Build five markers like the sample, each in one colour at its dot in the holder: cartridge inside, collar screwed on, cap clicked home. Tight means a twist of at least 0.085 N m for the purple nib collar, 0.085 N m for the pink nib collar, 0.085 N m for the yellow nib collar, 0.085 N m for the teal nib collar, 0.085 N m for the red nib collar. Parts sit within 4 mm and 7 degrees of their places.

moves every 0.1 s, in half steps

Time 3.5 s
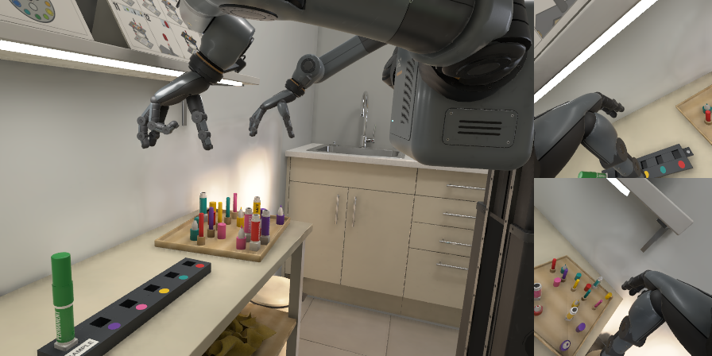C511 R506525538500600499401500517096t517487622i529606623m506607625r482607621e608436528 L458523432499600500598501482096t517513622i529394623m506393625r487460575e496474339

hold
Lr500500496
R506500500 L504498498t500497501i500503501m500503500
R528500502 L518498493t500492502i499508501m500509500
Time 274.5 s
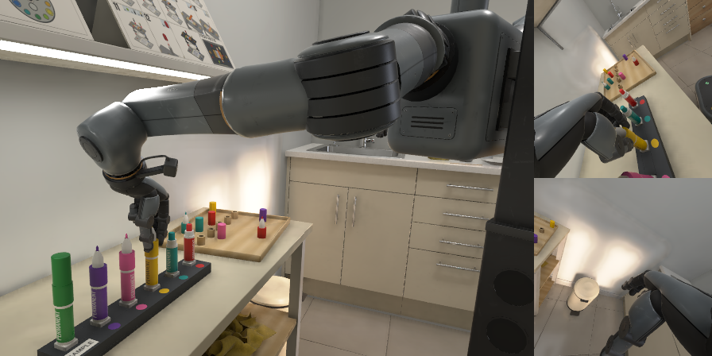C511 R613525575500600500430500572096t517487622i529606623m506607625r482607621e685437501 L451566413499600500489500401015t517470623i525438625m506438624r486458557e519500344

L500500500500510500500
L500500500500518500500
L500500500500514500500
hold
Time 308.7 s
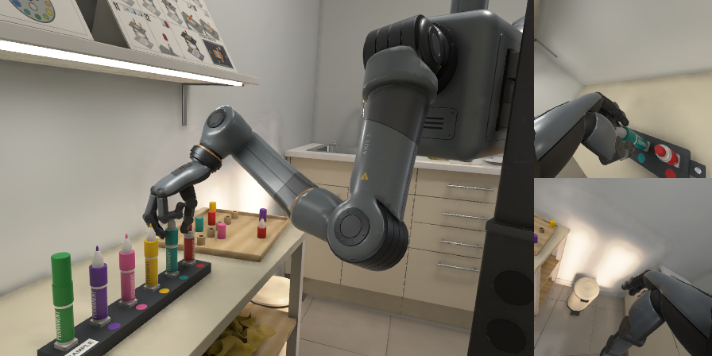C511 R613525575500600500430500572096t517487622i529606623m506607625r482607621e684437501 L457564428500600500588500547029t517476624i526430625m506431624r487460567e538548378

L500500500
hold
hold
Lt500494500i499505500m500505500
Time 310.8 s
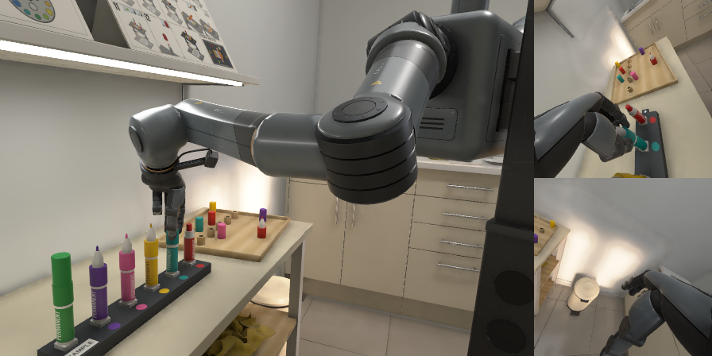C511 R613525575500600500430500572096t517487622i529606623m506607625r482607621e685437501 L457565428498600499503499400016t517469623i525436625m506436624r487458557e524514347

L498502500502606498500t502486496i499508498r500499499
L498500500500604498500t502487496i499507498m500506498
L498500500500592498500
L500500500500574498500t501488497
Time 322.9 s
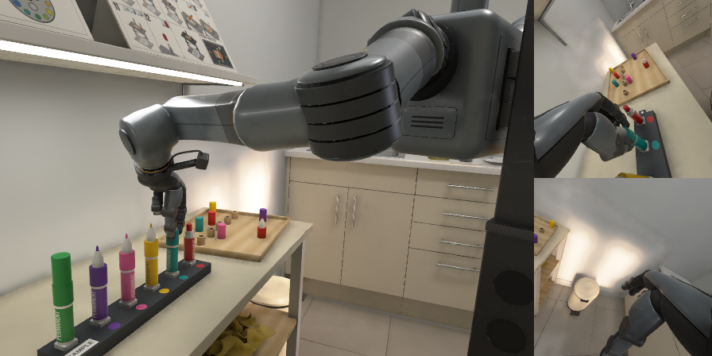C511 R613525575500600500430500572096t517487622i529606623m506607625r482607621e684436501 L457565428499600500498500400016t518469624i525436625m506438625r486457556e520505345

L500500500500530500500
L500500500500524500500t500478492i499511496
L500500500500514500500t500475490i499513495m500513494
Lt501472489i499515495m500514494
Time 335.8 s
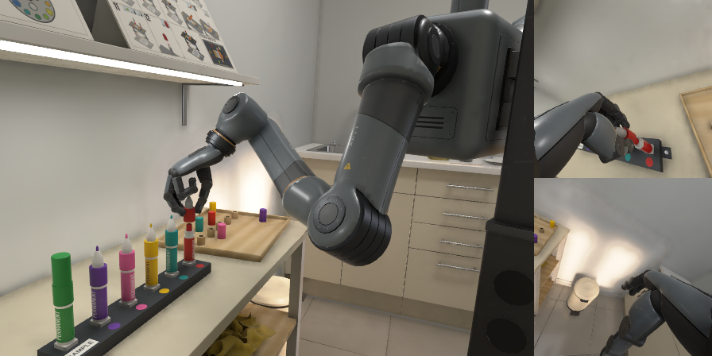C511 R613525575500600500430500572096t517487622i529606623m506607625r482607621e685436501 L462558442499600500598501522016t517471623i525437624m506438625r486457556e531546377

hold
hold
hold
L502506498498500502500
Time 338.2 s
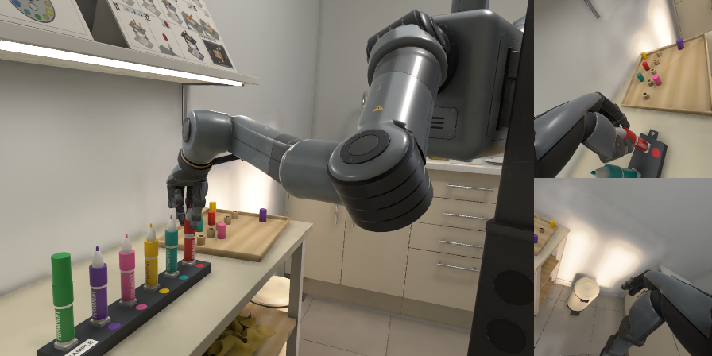C511 R613525575500600500430500572096t517487622i529606623m506607625r482607621e685436501 L463564442497600501552503415016t517471623i525437624m506438624r486457556e529520349

L498502498500608498500
L498500500502610498500t500487496m500505498
L498500500502610498500
L498500500500610498500
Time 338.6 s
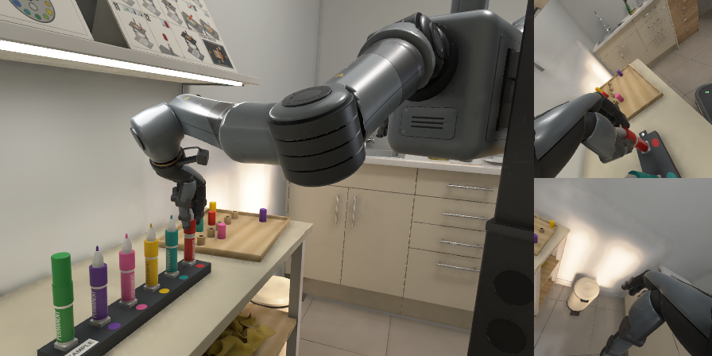C511 R613525575500600500430500572096t517487622i529606623m506607625r482607621e685437501 L463564442499600502465502407016t517470623i525437624m506438624r486457556e512512354

L498500498500610498500
L498500498500598498500
L498500500498582498500
L500500500498550498500
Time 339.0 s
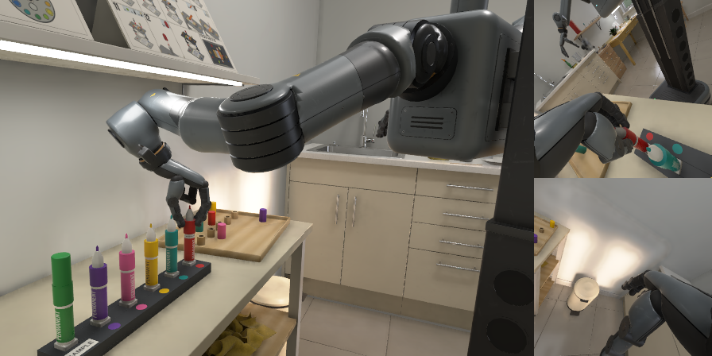C511 R613525575500600500430500572096t517487622i529606623m506607625r482607621e685436501 L462564442501600502415502447016t516470623i525437624m506438624r486457556e498512368

L500498500498520500500
L500498498
L500500498500500500500
hold
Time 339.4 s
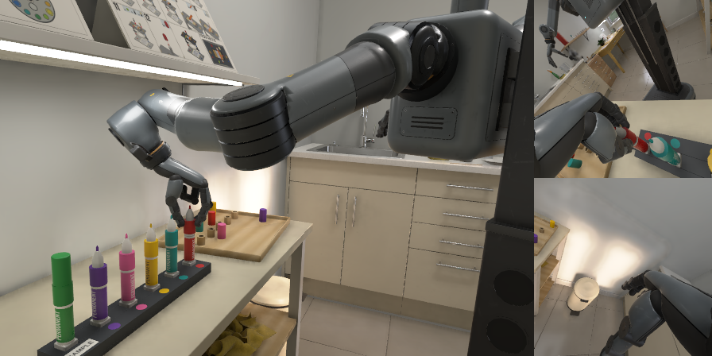C511 R613525575500600500430500572096t517487622i529606623m506607625r482607621e685436501 L462564441502600501408502461016t516470623i525437624m506438624r486457556e496512370

Lt501491498i500505499m500504499
L500498500498500504500t500498500i500501500m500501500
L502498502498490506500t500501500i500499500m500499500
L502498500498462504500t500501500i500499500m500499500
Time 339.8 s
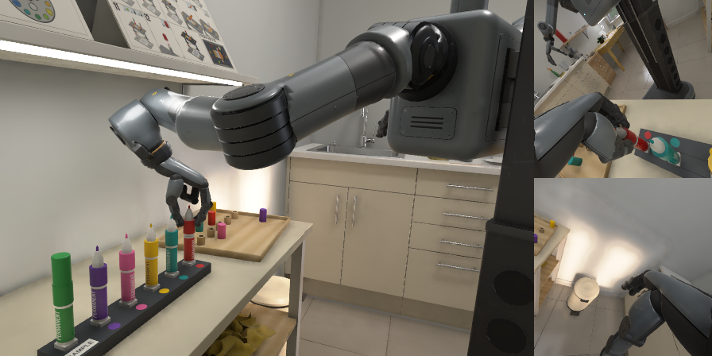C511 R613525575500600500430500572096t517487622i529606623m506607625r482607621e685437501 L462564442499600500409500458019t516472623i525437625m506437625r486457556e497511369

L502498500500432502500t500501500i500498500m500498500
L502500500500410500500t500502500i500497500m500497500
L500500500500398500500t500503500i500496500m500496500
L500500500502396500500e572502436
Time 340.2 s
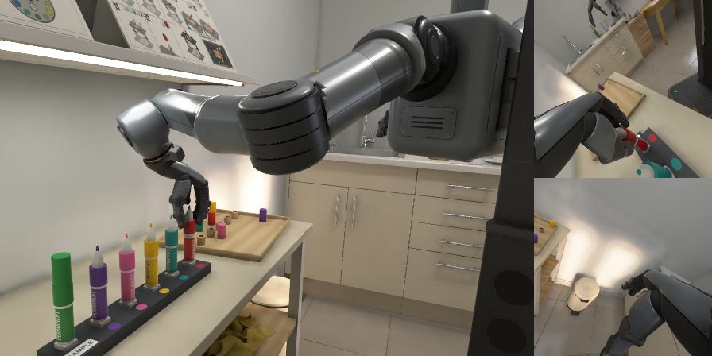C511 R613525575500600500430500572096t517487622i529606623m506607625r482607621e685437501 L462564442499600499451499413024t516474623i525433625m506433625r486457556e507511357

L502500500502394502500i500498500m500497500r500502504
L502500500500394502500t501501500r500503506e573510457
L502498502500396502500i500499500r500502507
L500498504502394502500r500500506e567552494
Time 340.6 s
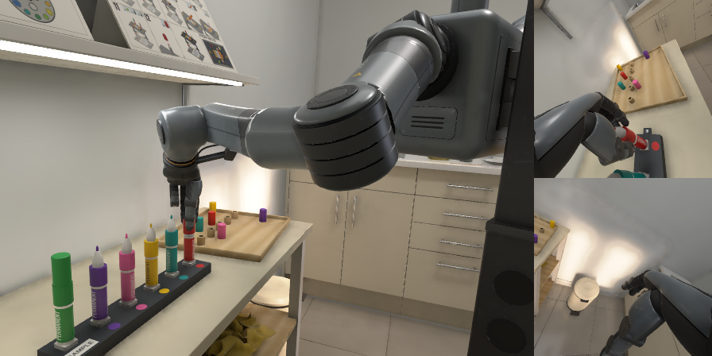C511 R613525575500600500430500572096t517487622i529606623m506607625r482607621e684436501 L463564442500600498528499404028t517476623i526431625m506430625r487460562e522513348

L500500504502394502500r500500504
L500500502500394502500
L498498502500394502500r500500501
L498498502500394502500r500500501
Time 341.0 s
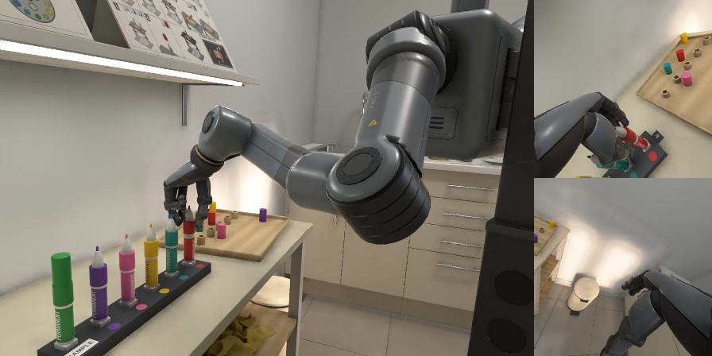C511 R613525575500600500430500572096t517487622i529606623m506607625r482607621e684436501 L463564442500600500588500453029t517476623i526431625m506430625r487460566e532530355

L500500504498398502500
L500500504498410502500
L500500502498434502500
L500500500498464500500
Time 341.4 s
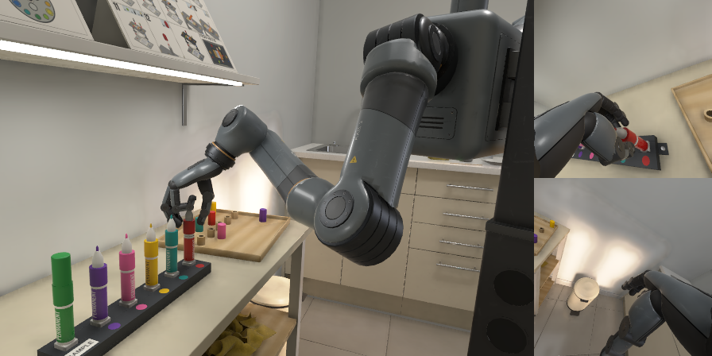C511 R613525575500600500430500572096t517487622i529606623m506607625r482607621e684436501 L462564442499600501599501512029t517476623i526431625m506430625r487460567e531542371

hold
hold
hold
Lt500497500i500504500m500505500
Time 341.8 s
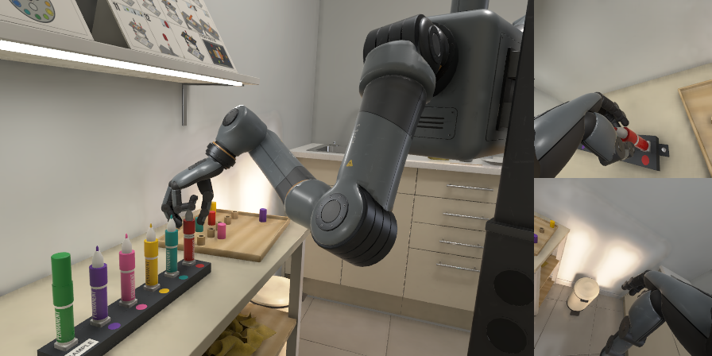C511 R613525575500600500430500572096t517487622i529606623m506607625r482607621e685436501 L462564442499600500598501522029t517476623i526431625m506430625r487460567e531543373

L500502502t500496500i499505500m500506500
Li499505500m500506500
Lt500496501i500504500
Lt500501500i500501500
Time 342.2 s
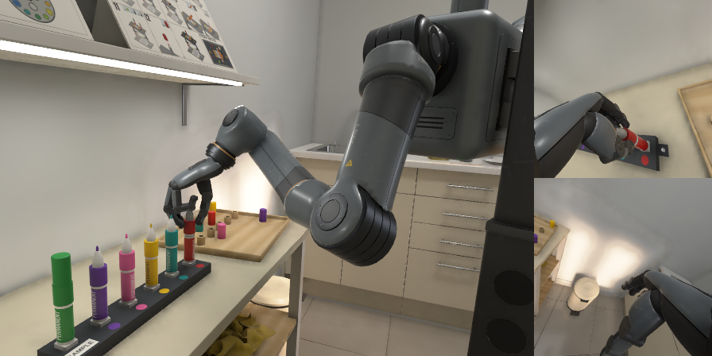C511 R613525575500600500430500572096t517487622i529606623m506607625r482607621e684436501 L462564442499600500598501522020t517473624i525436625m506436625r487460567e531543373

L500500500500506500500t501493498i500504499m500504498r500500499
L500502500500532500500t501487496i500506498m500507497r500500497
L500502500500562500500t501485496i499507498m500507497
L502500498500586500500t501484495i499508497m500508496r500500497
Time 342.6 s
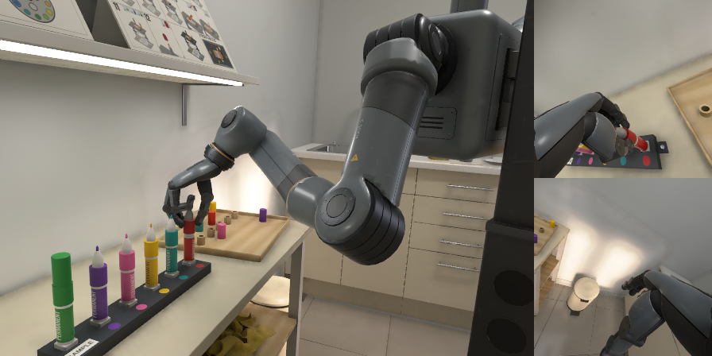C511 R613525575500600500430500572096t517487622i529606623m506607625r482607621e685436501 L462564443499600499600501505017t517471623i525437625m506438624r487460565e532540366

L502500498500600500500t501483495i499509497m500509497r500500497e502428414
L502500498500606500500r500500497
L502500498502608498500r500500497
L500500498502608498500
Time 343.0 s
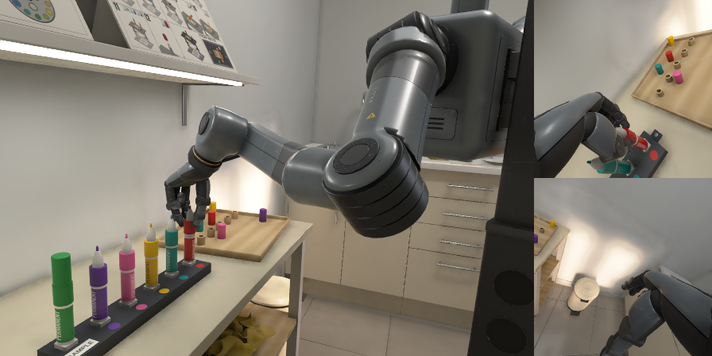C511 R613525575500600500430500572096t517487622i529606623m506607625r482607621e685437501 L463564442499600498570499428016t517471623i525437624m506438624r487460561e529522350

L500502498502606498500t501484495m500508497r500499497e439408476
L500502498500606498500e434434502
L498502500502606498500t500485496i499508498r500499498
L498500500502606498500
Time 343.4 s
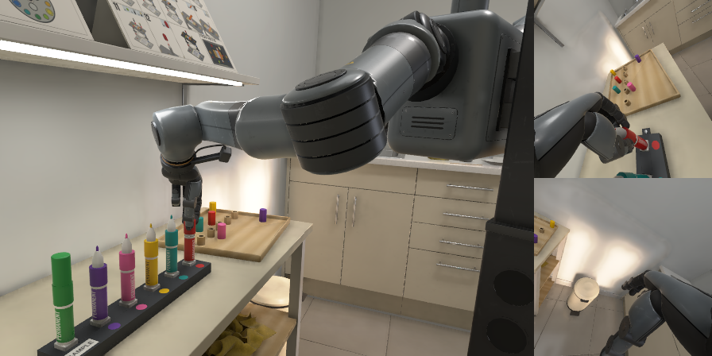C511 R613525575500600500430500572096t517487622i529606623m506607625r482607621e685437501 L463565442498600499497499400016t517471623i525437624m506438624r487459558e515508349

L500500498500606498500
L500502498500606498500t500486496i499507498m500507497r500499499
L498500500500606496500t501487496
L498500500500594498500m500506498
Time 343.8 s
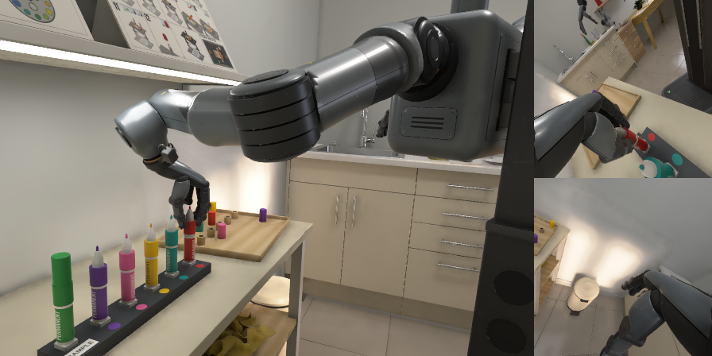C511 R613525575500600500430500572096t517487622i529606623m506607625r482607621e685437501 L463565442498600500427499432016t517471623i525438624m506438624r486458557e501508362

L498500500498574498500t500488497i500506498
L500500498498542498500
L502500498500514500500
hold
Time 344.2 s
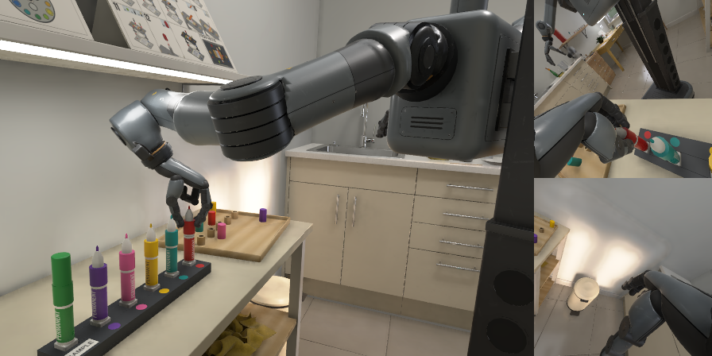C511 R613525575500600500430500572096t517487622i529606623m506607625r482607621e685437501 L462565442499600500408499461017t517471623i525438624m506438625r486458556e496509369

L500500500
Lt500490498i500504499m500504498
Lt500497499i500501499m500502499
L500498500500494500500t500501500i500499500m500499500
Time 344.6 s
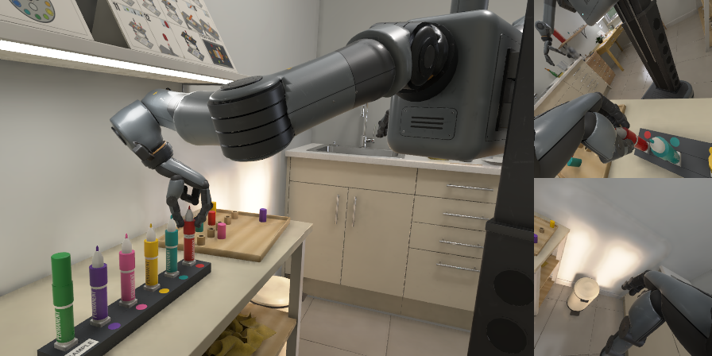C511 R613525575500600500430500572096t517487622i529606623m506607625r482607621e685437501 L462565442499600500408499461017t517471623i525437624m506438625r486458556e496509370

L502498500500468500500t500501500i500499500m500499500
L502498500500438500500t500502500i500498500m500498500
L500498498500414500500t500502500i500498500m500498500
L500500498500400500500t500504500i500496500m500496500
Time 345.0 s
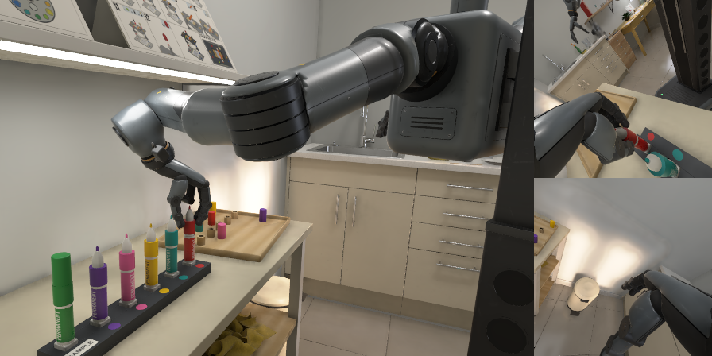C511 R613525575500600500430500572096t517487622i529606623m506607625r482607621e685437501 L462564442499600500431499427022t517474623i525435624m506435625r486458556e502508361

L502500500500394500500t500502500i500496500m500495500r500501502
L502500502500396502500r500501505
L500500502500396502500r500501505e565496450
L500500502500398502500i500499500r500501506
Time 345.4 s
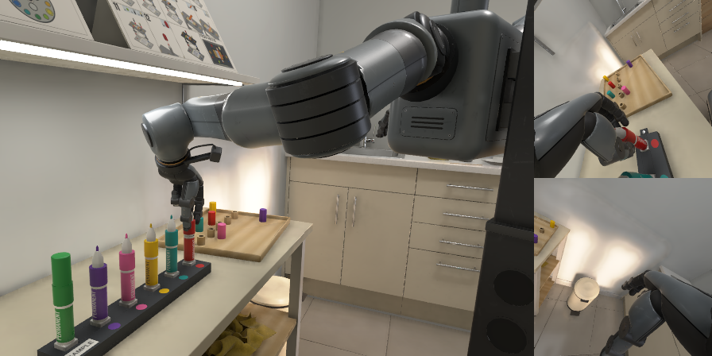C511 R613525575500600500430500572096t517487622i529606623m506607625r482607621e685437501 L463565442500600498504498400029t517476623i526431624m506431625r487459561e515505348

L500498502502398502500r500501505e561540482
L502498502502400502500r500501504
L500498502500398504500e555592524
L498500502500396504500r500500501
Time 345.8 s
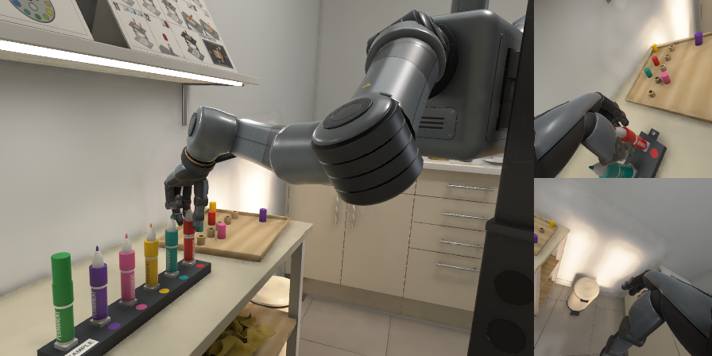C511 R613525575500600500430500572096t517487622i529606623m506607625r482607621e684436501 L463564442500600499572499430029t517476623i526431624m506431625r487460566e527518348

L498500504500394502500
L498500504498394502500
L500498502498406502500
L500498502498422502500
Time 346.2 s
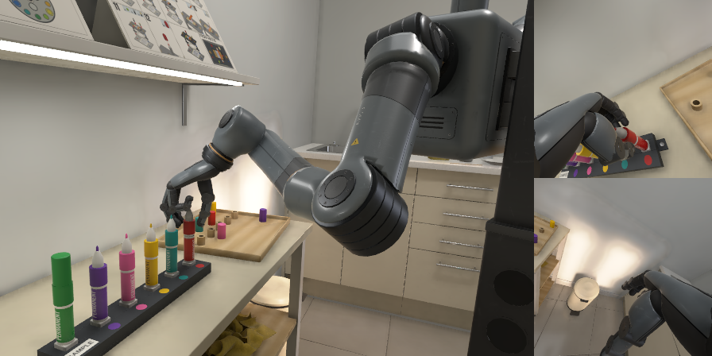C511 R613525575500600500430500572096t517487622i529606623m506607625r482607621e684436501 L462564442500600500600500500029t517476623i526430624m506431625r487460566e529536363

L500500502498452502500e483528549
L502500502498482500500
hold
L500500498
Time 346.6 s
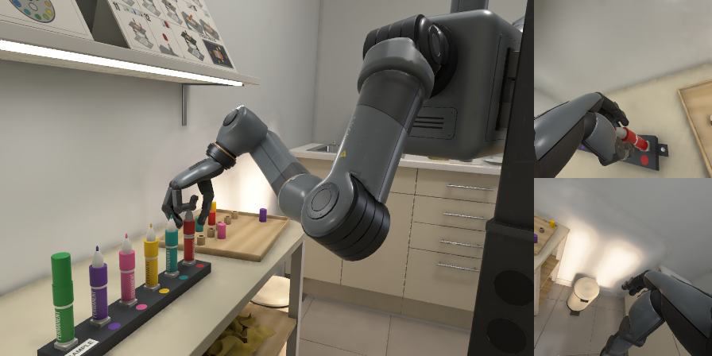C511 R613525575500600500430500572096t517487622i529606623m506607625r482607621e685436501 L463564442499600500598501522029t517476623i526430624m506431625r487460566e527540369

Lt500499500i500501500m500502500
Lt500495500i500504500m500505500
L498502500m500505500
Lt500496500i500504500m500505500
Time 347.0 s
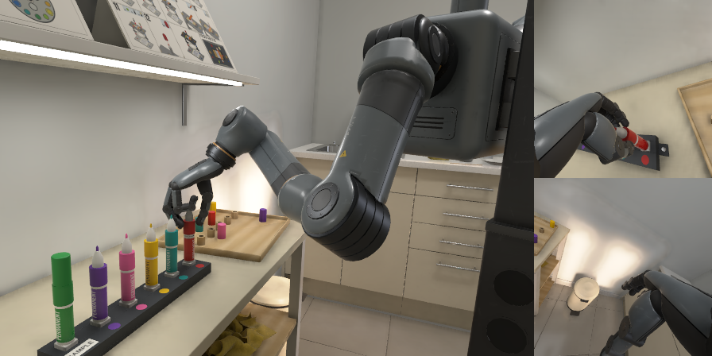C511 R613525575500600500430500572096t517487622i529606623m506607625r482607621e685436501 L462564442499600499598501521022t517473623i525434624m506435625r487460566e527540369

Lt500496500i500504500
Lt500497499i500501500m500502499
L500500500500502500500t501490497i500503499m500505498r500500498
L500500500500526500500t502483495i500507498m500508497r500500497
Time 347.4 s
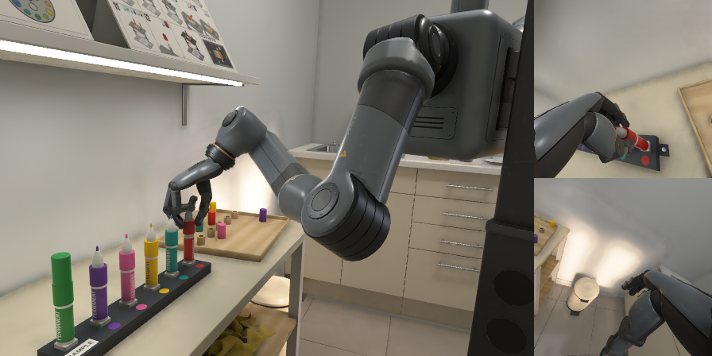C511 R613525575500600500430500572096t517487622i529606623m506607625r482607621e685436501 L462564442499600499598501521018t517471623i525435625m506437625r487460566e527540369

L500500500500558500500m500508496
L502500498500582500500t502484495i499509497m500509496r500500497
L502500498502598498500r500500497e509426418
L502500498502604498500t501484495
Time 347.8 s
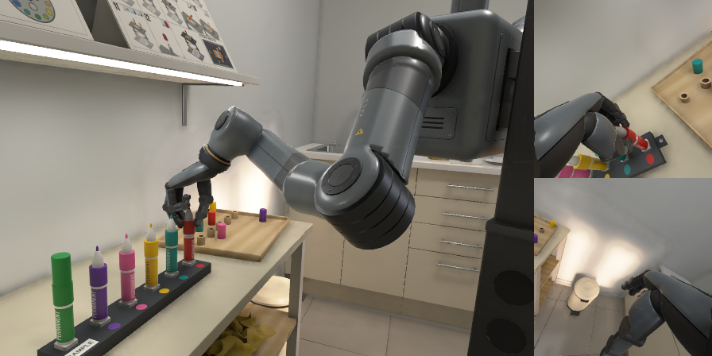C511 R613525575500600500430500572096t517487622i529606623m506607625r482607621e685437501 L462565442500600499593500465016t517470623i525436624m506438624r487460562e529528355

L502500500502606500500m500508497r500500497
L500500500502604500500
L500500498500600500500
L500502498500596498500r500499498e438416500
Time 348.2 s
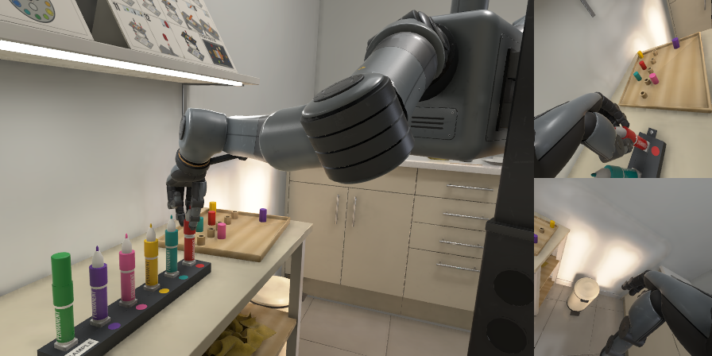C511 R613525575500600500430500572096t517487622i529606623m506607625r482607621e685437501 L463565442499600498541499409016t517470623i525436624m506438624r487460559e521507346

L498502498502594498500
L498500498502598498500
L498500500500604498500r500499499
L500500500500606496500
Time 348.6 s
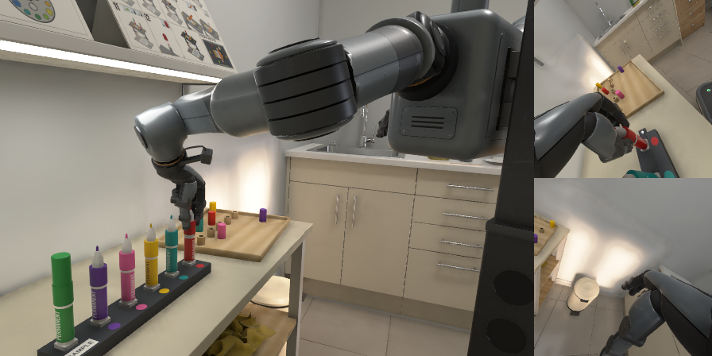C511 R613525575500600500430500572096t517487622i529606623m506607625r482607621e685436501 L463565442498600499469499405016t516470623i525436624m506438624r487459557e508501352

L500500500500606496500
L500500500500600498500
L500500500500586498500
L500500500500562498500
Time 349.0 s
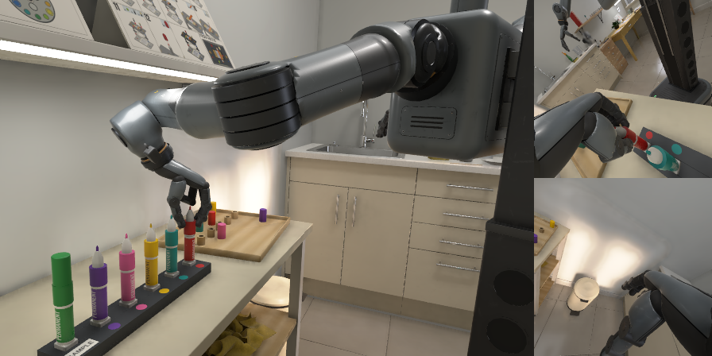C511 R613525575500600500430500572096t517487622i529606623m506607625r482607621e685436501 L462565442499600500414499449016t516470623i525436624m506438624r487458557e496506366

L500500500500530500500
L500500498498508500500
hold
hold
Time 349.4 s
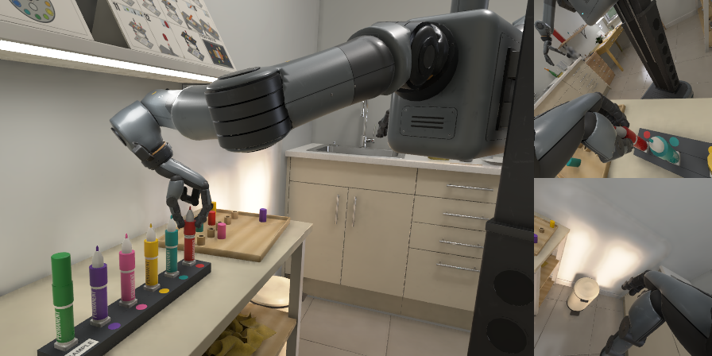C511 R613525575500600500430500572096t517487622i529606623m506607625r482607621e684436501 L462565442499600500408499461016t516470623i525436624m506438624r487458557e495506369

L500498500t501491498i500504499m500505499
L500496500500496500500t500499500i500501500m500501500
L502498500500468500500t500501500i500499500m500499500
L502498500500436500500t500501500i500498500m500498500
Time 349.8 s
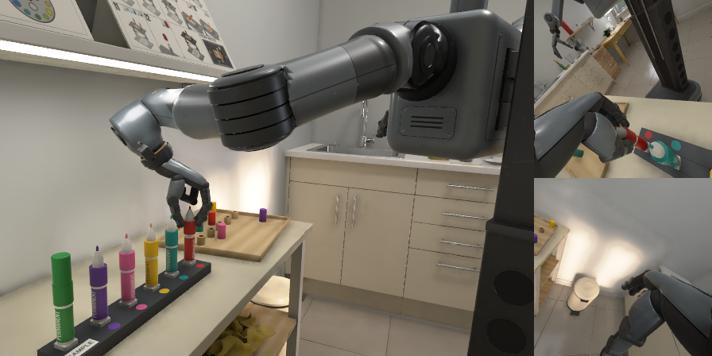C511 R613525575500600500430500572096t517487622i529606623m506607625r482607621e685436501 L462565442499600500412499452019t516471623i525435624m506437625r487458557e496506367

L502500498500414500500t500501500i500498500
L502500500500402502500t500502500i500497500m500498500
L500500500500394502500t500503500m500498500
L500500500502394502500m500497500r500500501
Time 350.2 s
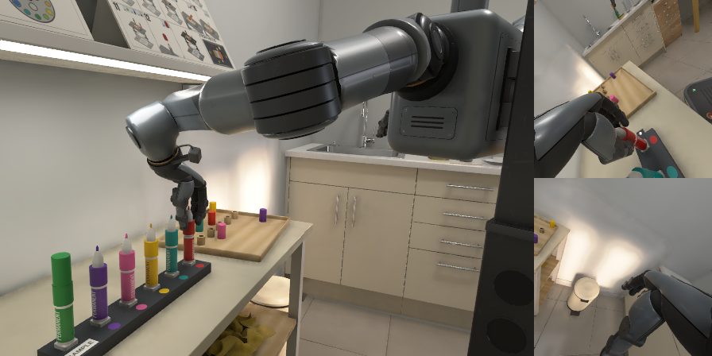C511 R613525575500600500430500572096t517487622i529606623m506607625r482607621e685436501 L462565442499600499465498406024t516474623i525432624m506434625r487458557e506501353

L500500500502400502500m500497500r500501505
L502500502502408502500t501501500i500499500r500501505e548490463
L502500502500412500500m500498500r500501506e550528475
L502498502502410500500r500501505
